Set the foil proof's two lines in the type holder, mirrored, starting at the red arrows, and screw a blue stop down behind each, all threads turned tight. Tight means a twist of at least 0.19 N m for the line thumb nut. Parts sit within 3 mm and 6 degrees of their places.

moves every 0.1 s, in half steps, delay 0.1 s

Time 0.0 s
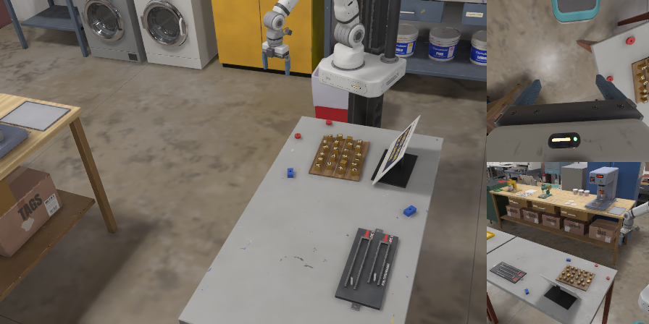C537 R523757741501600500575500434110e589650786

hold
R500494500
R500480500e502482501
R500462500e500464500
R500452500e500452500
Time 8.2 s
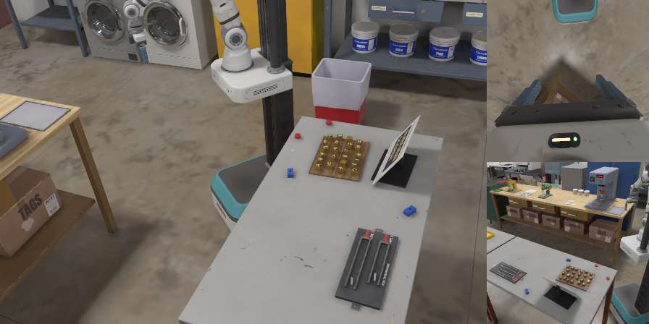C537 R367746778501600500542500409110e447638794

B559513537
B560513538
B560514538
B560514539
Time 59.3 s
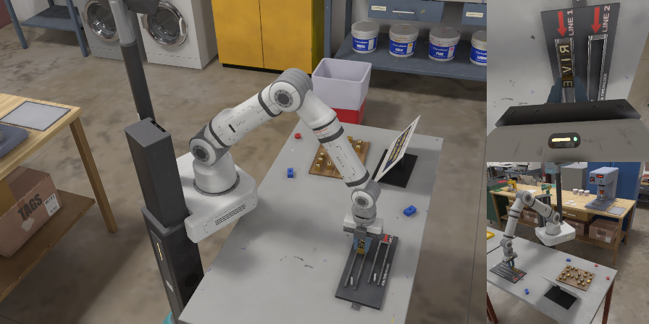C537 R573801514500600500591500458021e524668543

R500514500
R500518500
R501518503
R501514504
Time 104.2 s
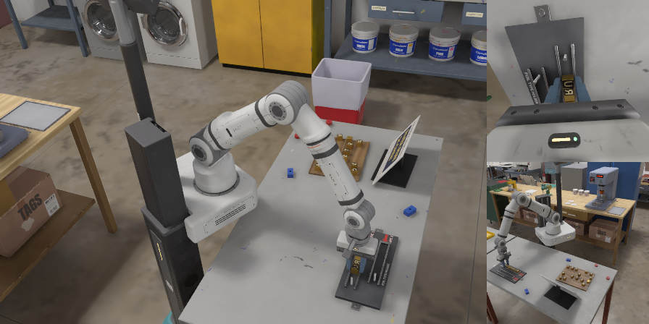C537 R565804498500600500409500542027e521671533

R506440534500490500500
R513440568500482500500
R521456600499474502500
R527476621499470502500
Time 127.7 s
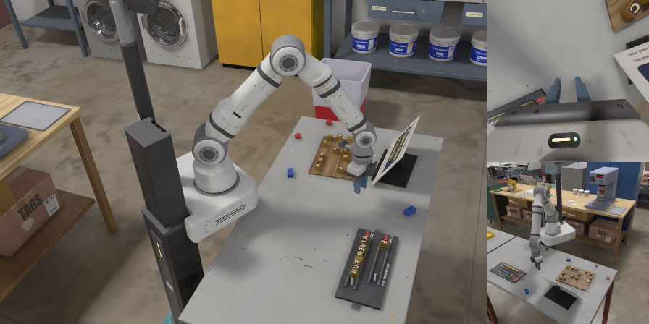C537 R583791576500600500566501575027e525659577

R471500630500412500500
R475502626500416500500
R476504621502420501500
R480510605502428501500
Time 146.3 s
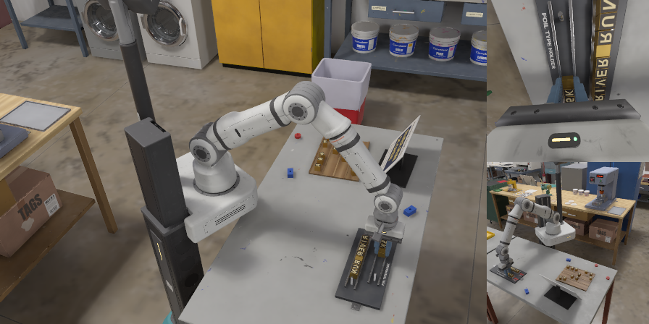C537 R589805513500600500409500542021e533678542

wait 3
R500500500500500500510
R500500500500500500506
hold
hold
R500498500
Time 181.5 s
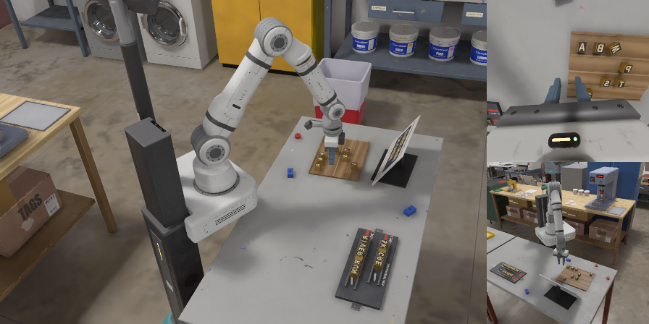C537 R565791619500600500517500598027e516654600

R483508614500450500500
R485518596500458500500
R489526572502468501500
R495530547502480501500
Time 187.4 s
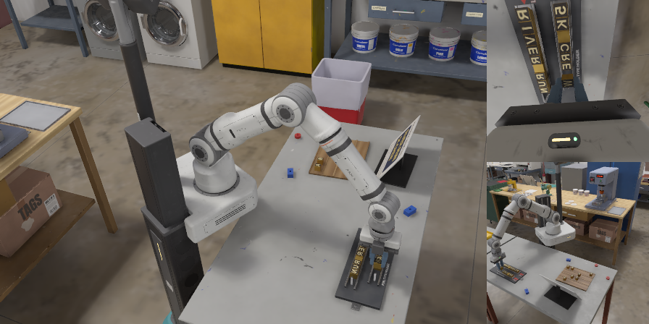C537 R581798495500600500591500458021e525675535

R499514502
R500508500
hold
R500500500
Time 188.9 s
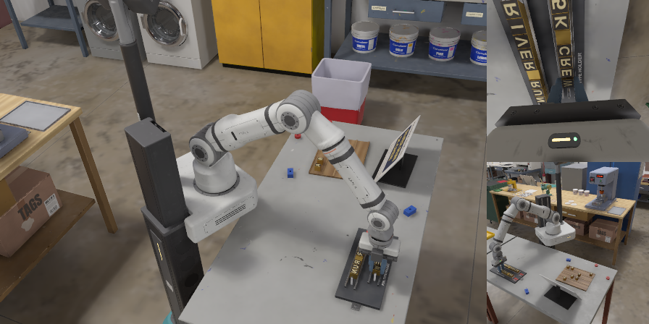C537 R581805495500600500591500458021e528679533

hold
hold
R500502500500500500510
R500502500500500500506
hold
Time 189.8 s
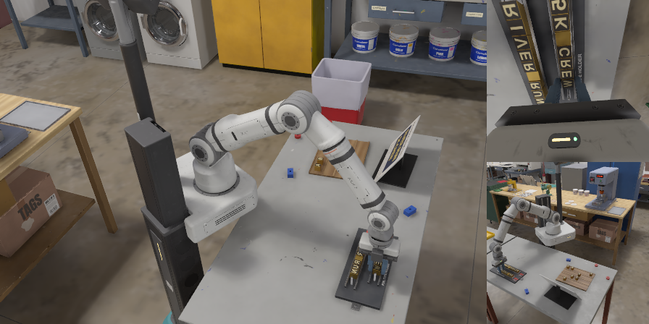C537 R581806496500600500591500458027e528679533

R506450513500504500500
R518438535500510500500
R533440564500516500500
R549458592500524500500
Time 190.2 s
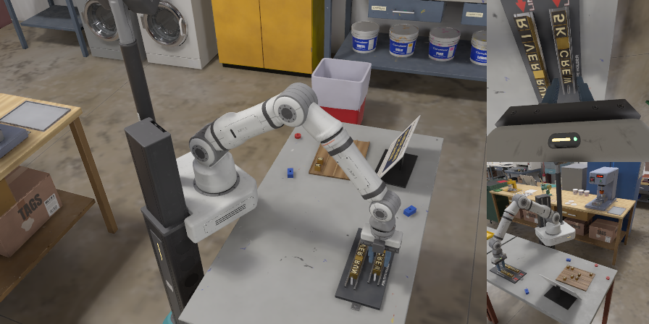C537 R583797499500600500589500455034e526674537

R561476609500530500500
R564492618500534500500
R565498621501534498500
R564500618503532499500
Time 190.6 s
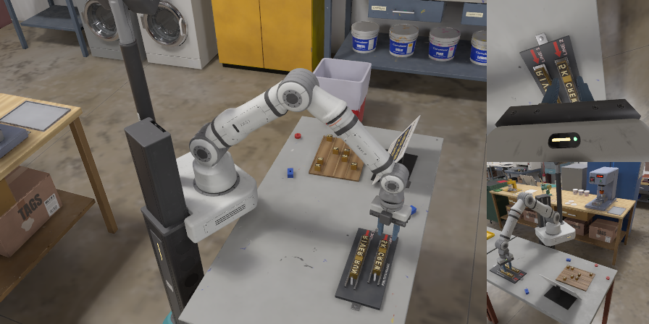C537 R595791520500600499578500438034e530671549

R563500614503532499500
R558500604500530500500
R549500588500524500500
R533506564501518498500
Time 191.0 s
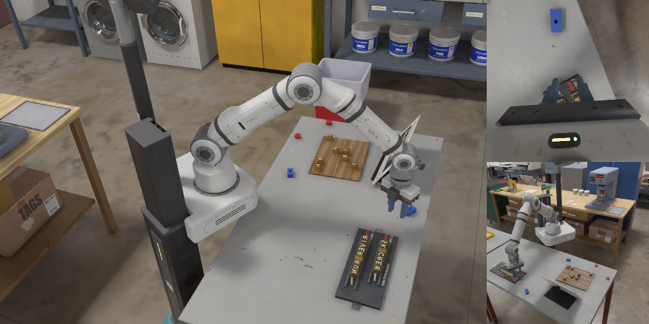C537 R608791543500600499562500422034e537674562

R520512541503512499500
R512516521
R506520508500502500500
R501518503
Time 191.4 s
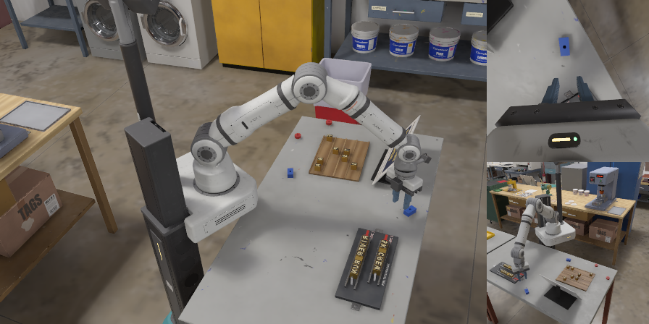C537 R613793553500600500555500416034e540677566

R500510500
R500504500
R500502500
hold
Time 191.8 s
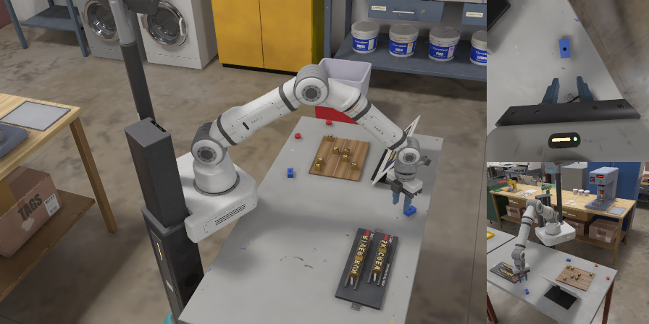C537 R613795553500600500555500416034e541678567

hold
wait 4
R505500504
R514500509
R527502520
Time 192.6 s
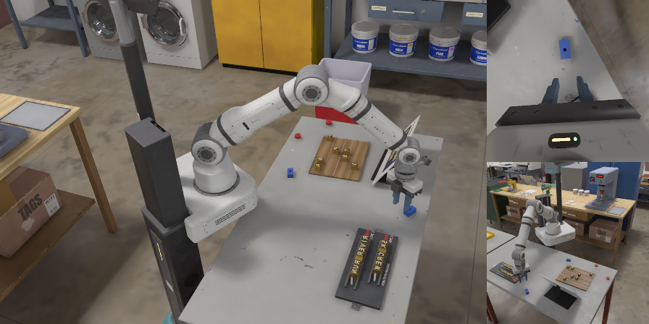C537 R614796554500600500555500416034e542679567

R538504525
R543518529
R541532529
R529544520
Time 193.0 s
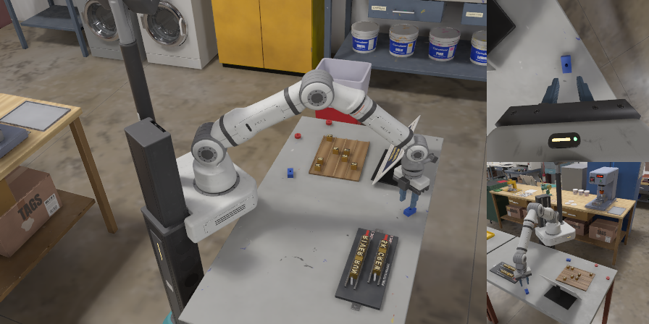C537 R622798559500600500555500416034e545684569

R518544510
R507540504
R504530501
R500520500
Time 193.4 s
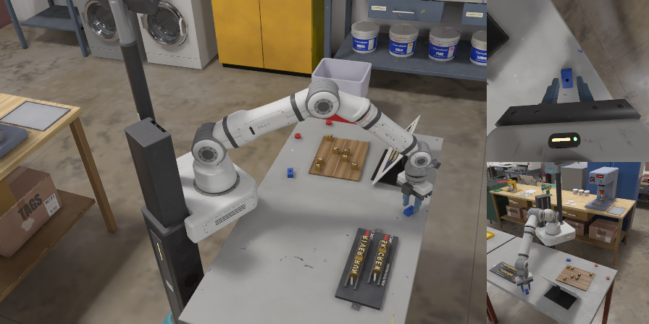C537 R625807561500600500555500416034e550693570

R498510499
hold
hold
R500500500500500500477
hold
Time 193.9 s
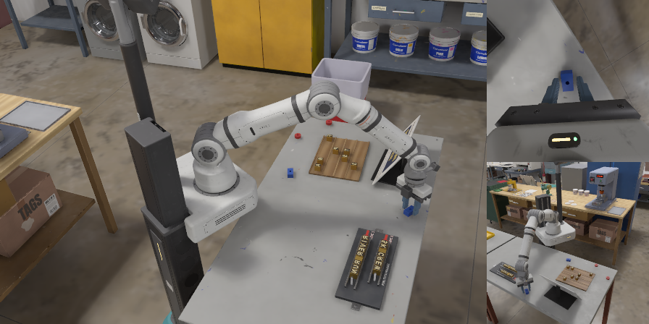C537 R625809561500600500555500416034e551694570

hold
R500498500
hold
hold
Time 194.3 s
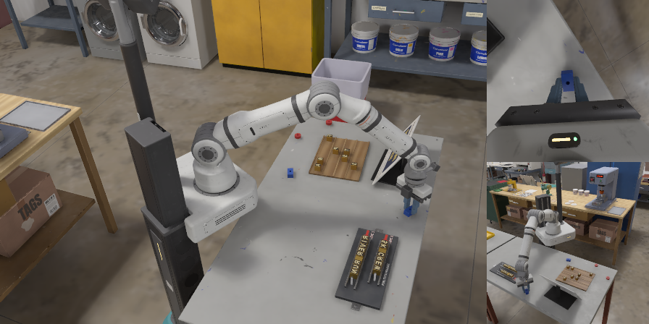C537 R625809561500600500555500416022e551694570

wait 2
R500492500
R499480497
R487456487500498500500
R473432472500494500500
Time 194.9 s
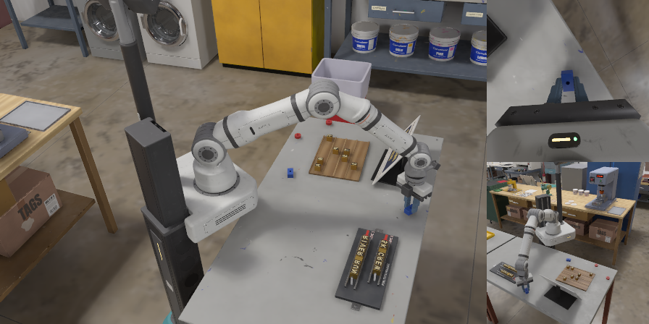C537 R625806561500600500555500416021e550693570

R453420446500488500500
R433422423500484500500
R420442406501480503500
R415462400501478503500
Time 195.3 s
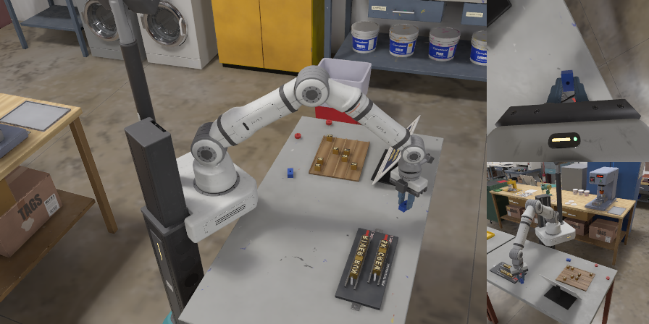C537 R614791549501600500562499422021e541679566

R414484397499478502500
R412494397500478500500
R412500399500478500500
R412500399499478502500
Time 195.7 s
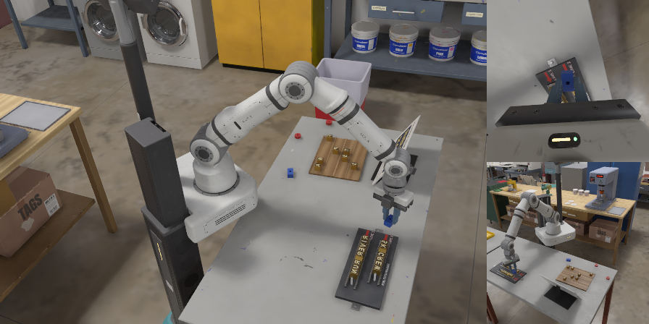C537 R596788528501600501574500433021e531669555

R412500397497478501500
R414500397497478501500
R413500399499480502500
R418500405499480502500
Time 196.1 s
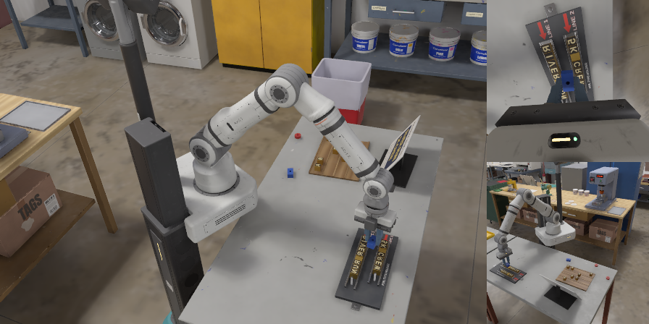C537 R578788507500600500584500445021e522665544

R427500415500482500500
R439502429500484500500
R456506449500490500500
R471512467497492501500
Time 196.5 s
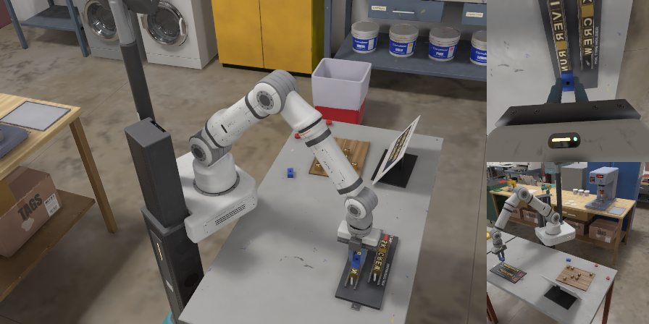C537 R563788490500600501590500456021e514664535

R486520485
R496526494
R501528498
R501524498
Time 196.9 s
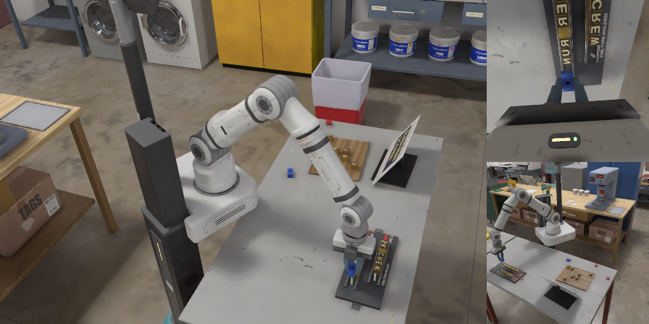C537 R561793487500600500591500458021e513665532

R500516500
R500508500
hold
hold
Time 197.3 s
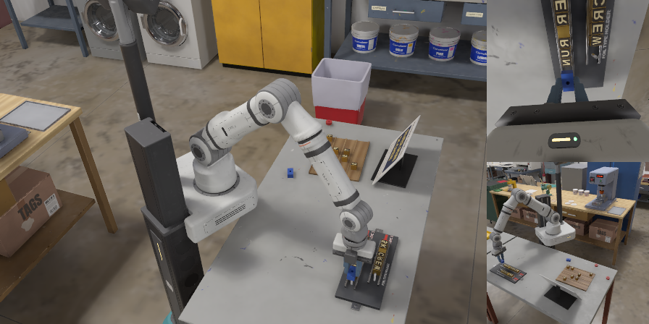C537 R561796487500600500591500458021e514668530

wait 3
R500502500
R500506500
R500508500
R500510500
R499510502
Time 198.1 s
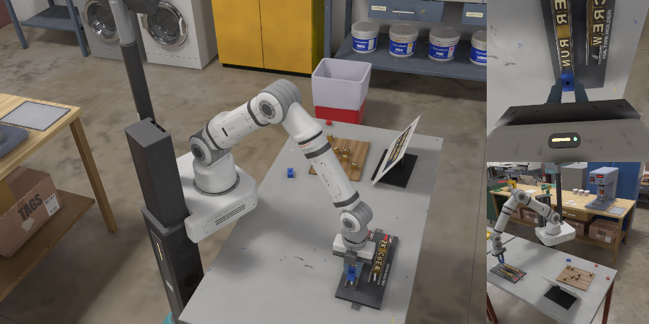C537 R561797487500600500591500458021e515668530

R499510502
R500510500
R500510500
R500510500
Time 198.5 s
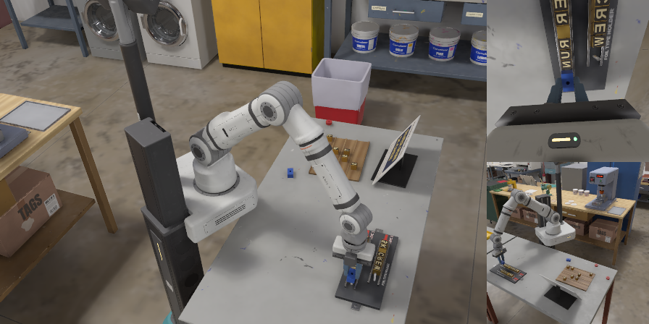C537 R561799487500600500591500458021e516669529

R500510500
R500510500
R500510500
R500510500
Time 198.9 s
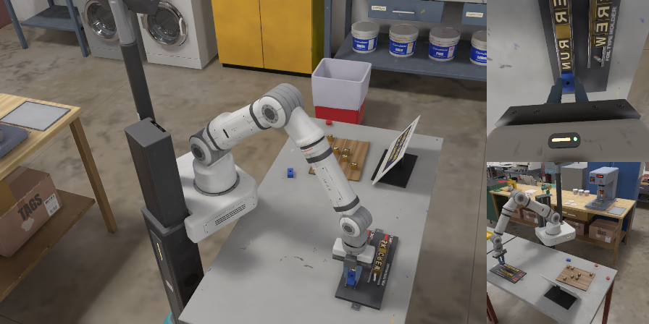C537 R561801487500600500591500458021e516671528

R500510500
R497508501
R497506501
hold
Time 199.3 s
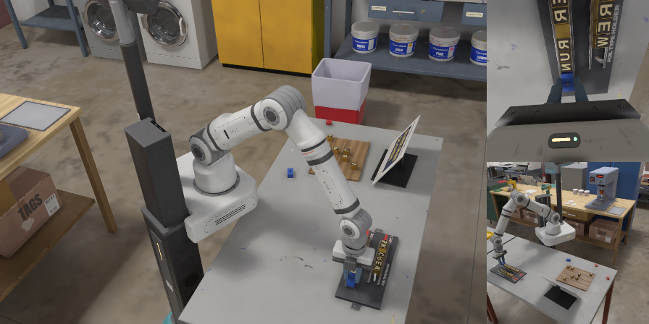C537 R560803487500600500591500458021e517672528

R503502499
hold
R505502497
R503500499
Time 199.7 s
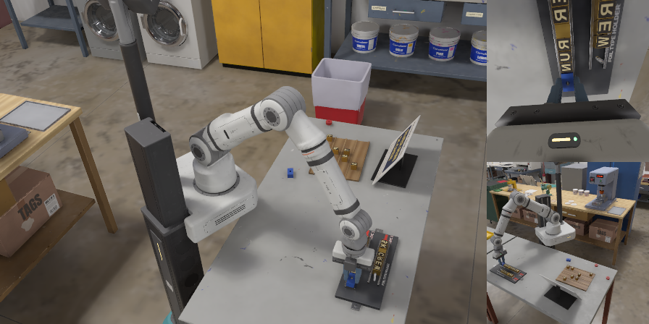C537 R561804487500600500591500458021e517672528

R500500500
R500502500
R500506500
R500510500
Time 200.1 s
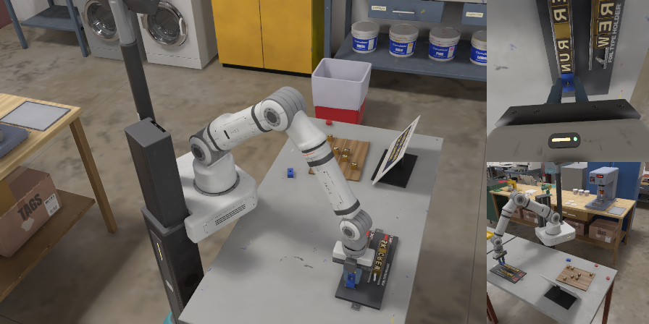C537 R561804487500600500591500458021e518673527

R500510500
R500508500
hold
hold
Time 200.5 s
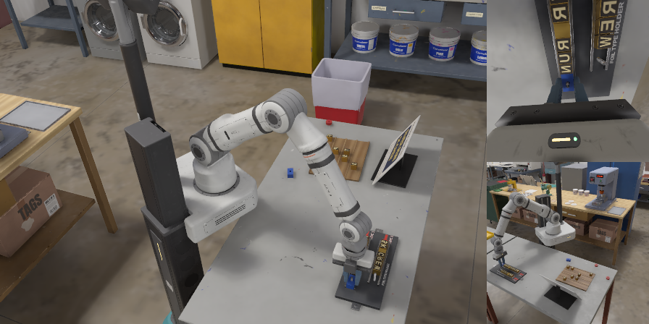C537 R561806487500600500591500458021e518674527

R500500500
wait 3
R500500500500500500510
R500500500500500500506
hold
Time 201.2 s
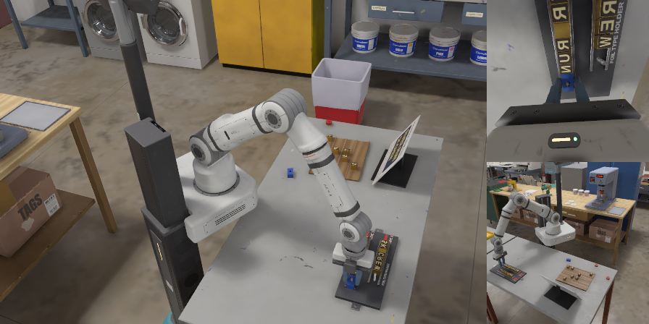C537 R561806487500600500591500458029e518674527

hold
R500498500
R500490500
R499476504500498500507
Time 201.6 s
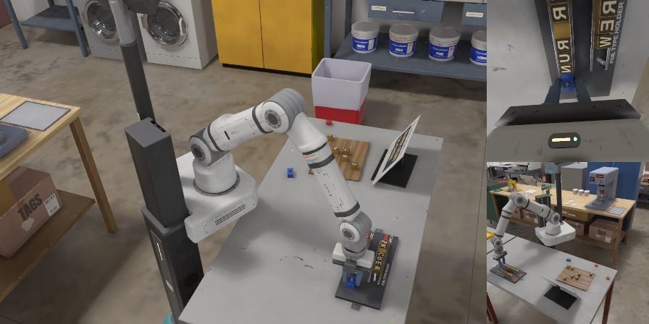C537 R561806487500600500591500458027e518674527

R497454514500494500500
R495438534500486500500
R489438566500474500500
R484452598502460501500
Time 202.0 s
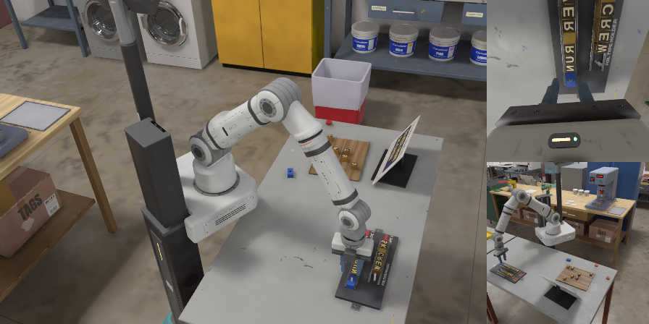C537 R560796492500600500593500464034e515667531

R480474622502450501500
R479490632500444500500
R478498636500444500500
R480500637502444501500
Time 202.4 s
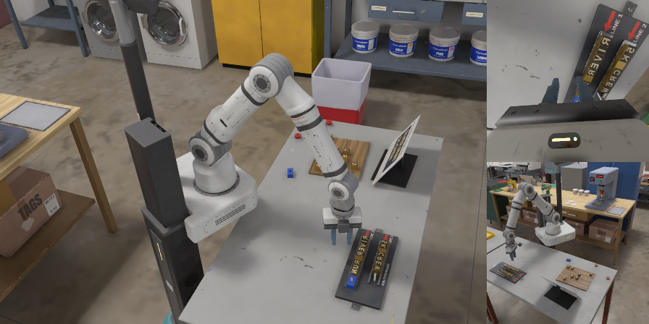C537 R556791517500600499600500500034e511656545

R480500637502442501500
R480500637502442501500
R478500636500444500500
R478500636500444500500
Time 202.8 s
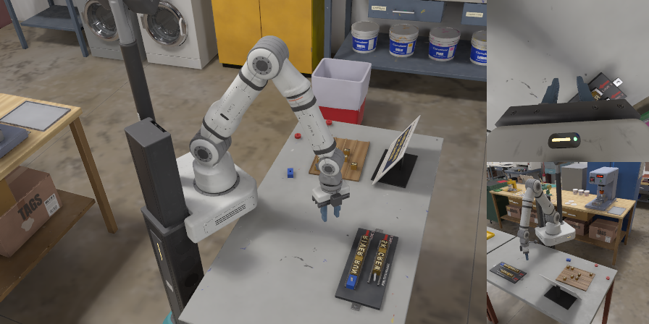C537 R552791545500600500592500540034e510650560

R480502637502442501500
R480500637502442501500
R480500637502442501500
R479500638502444501500
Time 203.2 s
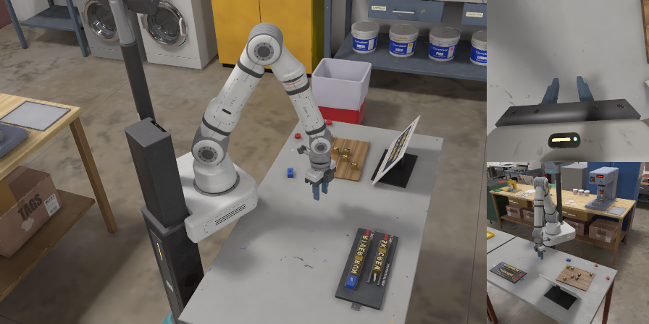C537 R548791573500600499568500573034e509647575

R479500638502444501500
R480500637502444501500
R481500633502444501500
R482500625502448501500
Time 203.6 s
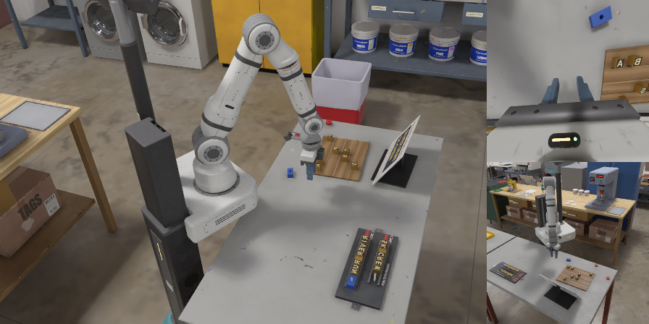C537 R543791601500600500534500594034e507646591

R485502609502456501500
R489504585502466501500
R494510557502478501500
R499516534502486501500
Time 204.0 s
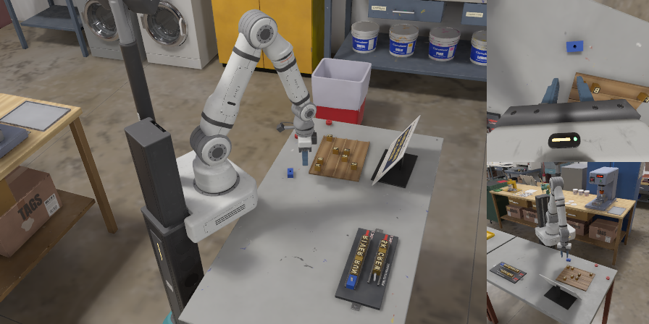C537 R540791621500600500505500600034e505647603

R499520515
R501520504
R500512500
R500506500
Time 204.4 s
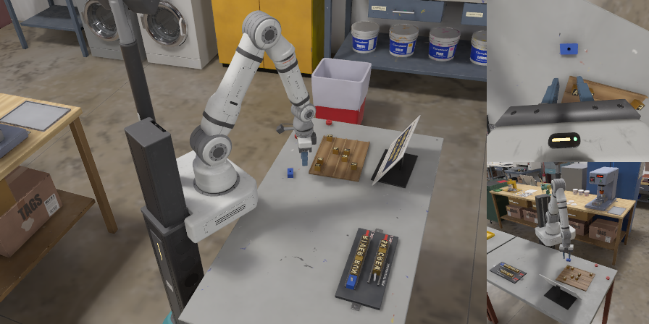C537 R540795624500600500501500600034e508650607

hold
hold
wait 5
R498500499500492500500
R496500501500482500500
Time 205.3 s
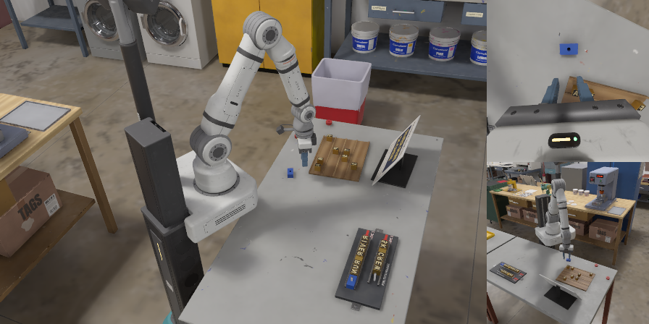C537 R540796624500600500501500600034e508650607

R489500503500464500500
R482500503500446500500
R478500501500436500500
R477500501500432500500
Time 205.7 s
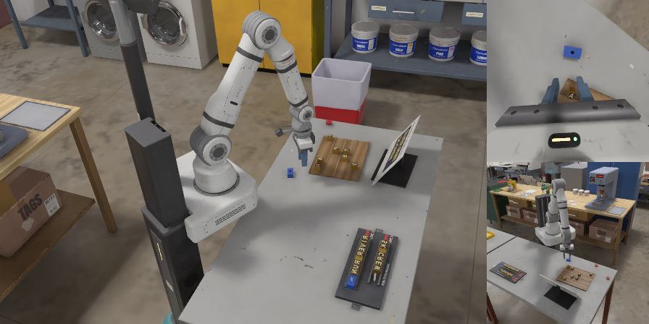C537 R538796624500600500477500597034e508650608

R478500503500432500500
R477500505498430499500
R478500503500430500500
R478500503500432500500
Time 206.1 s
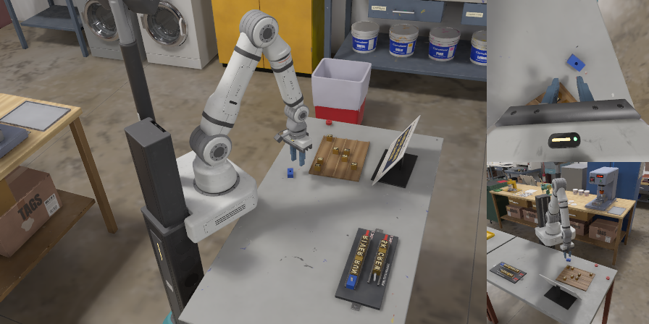C537 R533796625500600500434500575034e505649609

R478504503500432500500
R478512503500432500500
R480526502500440500500
R483538501500450500500
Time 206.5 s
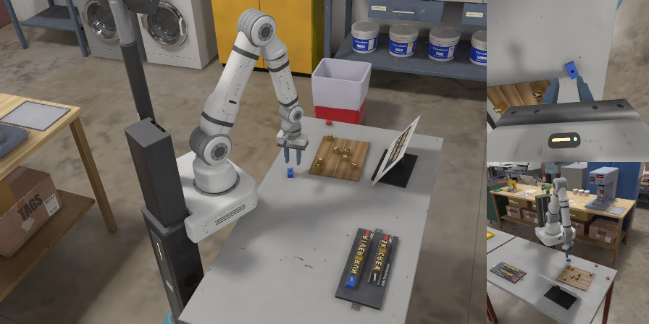C537 R529797626500600500406500535034e504649610

R489544503500466500500
R495542503500482500500
R500534500
R501524498
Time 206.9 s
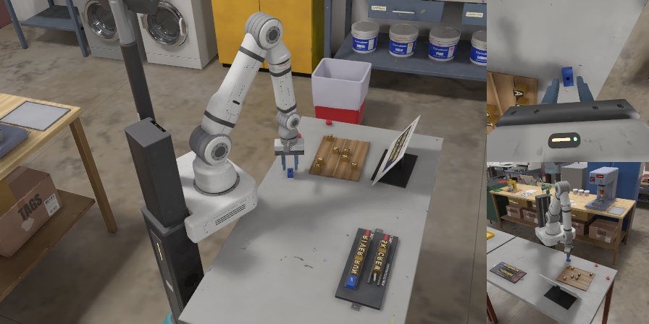C537 R526805626500600500400500509034e510655616

R500514500
R500508500501500498477
hold
R498500499500500500500
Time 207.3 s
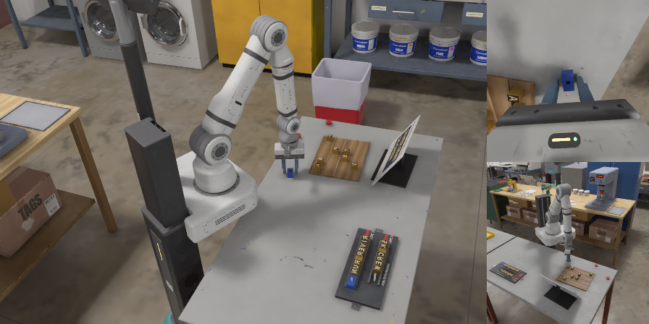C537 R527809626500600500400500509034e514658618

hold
hold
hold
hold
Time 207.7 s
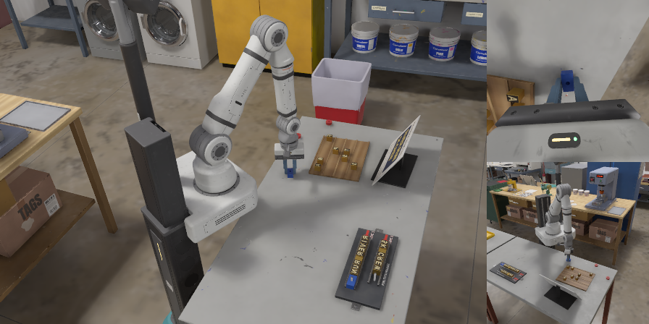C537 R526809626500600500400500508021e514658618

hold
R501492498
R501480496
R506452481500502500500
R515428461500504500500
R529418427500506500500
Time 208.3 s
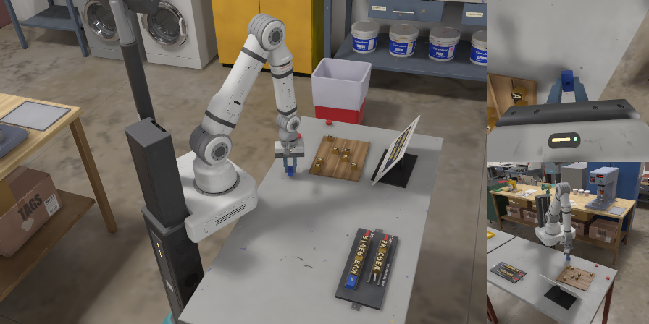C537 R527804624500600500400500509021e510654614

R538424399500506500500
R546444381500508500500
R551466374498510499500
R552486370498510499500
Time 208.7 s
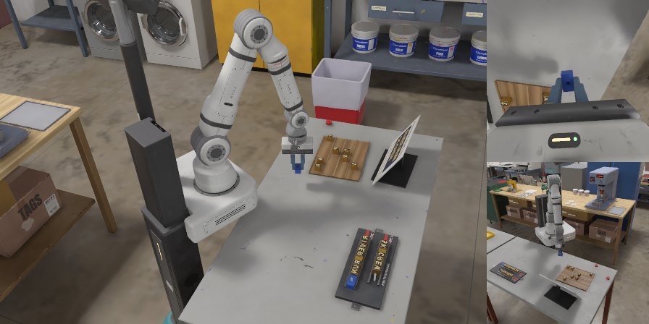C537 R534789606500600501401500513021e501644595

R552498370497510501500
R550502369497510501500
R552502370496508499500
R552500370496508499500
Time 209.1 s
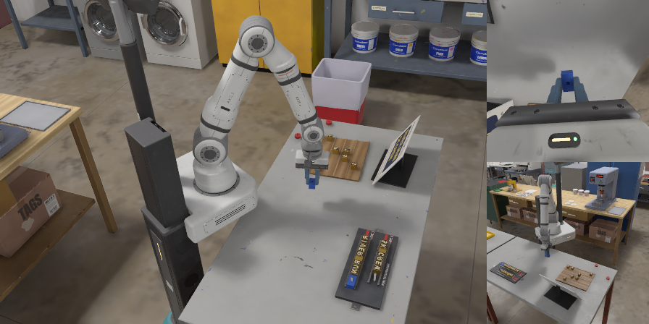C537 R544788580499600501402499521021e504644580

R552500370498510499500
R551500367498510499500
R551502367498510499500
R552502370498510499500
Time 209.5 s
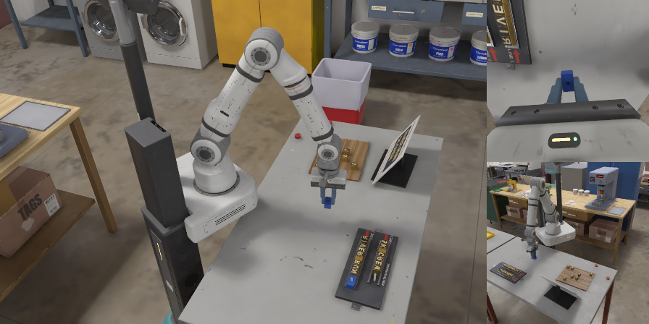C537 R554787553500600501404500527021e509648566

R554502370498510499500
R552502370498508499500
R552500370498508499500
R551500372498510499500
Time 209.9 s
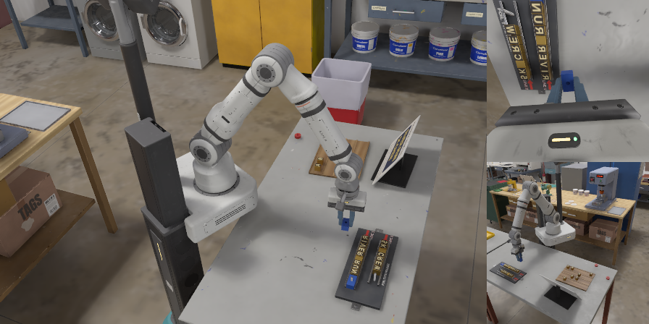C537 R564788526500600501406500533021e514655553

R550502375497510501500
R544502386500508500500
R539502401500506500500
R529506427498506499500
